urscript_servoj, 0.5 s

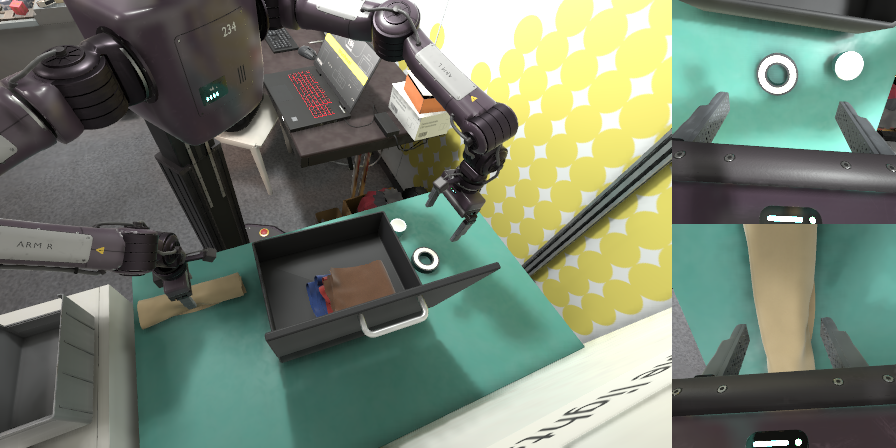R joints 89 88 -145 133 -42 -34 64, 192 -305 53, 0 0 -100, 82 -57 0, 71. L joints 92 13 -116 39 -74 29 -5, 638 172 191, -5 -14 -99, -82 57 -4, 107. Torso joints 807. Base. Camera 655 -407 848, -28 50 -82, 83 56 6
servoj([1.5499, 1.5276, -2.5330, 2.3144, -0.7380, -0.6007, 1.1244]) # right
rq_move(90) # right
servoj([1.6115, 0.2234, -2.0162, 0.6890, -1.2833, 0.5026, -0.0937]) # left
rq_move(8) # left
set_torso([0.807])
set_base([0.000, 0.000, 0.0000])

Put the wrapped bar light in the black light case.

servoj([1.2869, 1.4516, -2.3491, 2.2395, -0.6334, -0.6036, 1.0990]) # right
set_base([0.000, 0.000, -0.0001])
